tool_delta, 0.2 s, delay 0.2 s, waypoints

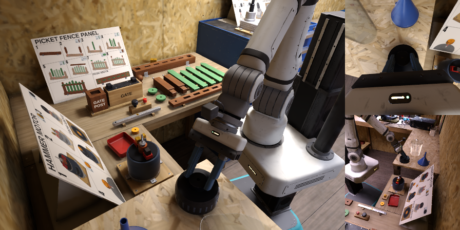R 67 411 336, -38 79 -47, -78 0 63, 41. Camera 614, 1 58 81, 100 -2 0

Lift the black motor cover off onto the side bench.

R496500506500500500490
